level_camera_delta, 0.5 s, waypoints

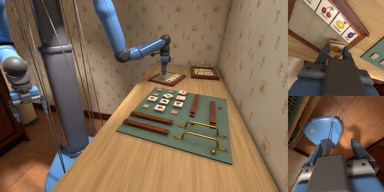R -500 397 606, 0 100 0, -77 0 -63, 94. L 146 365 1131, 0 100 0, -4 0 -100, 47. Base. Camera 1233, 0 44 90, 100 0 0

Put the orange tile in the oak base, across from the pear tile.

R500501500 L530505605500409500497 B500500500
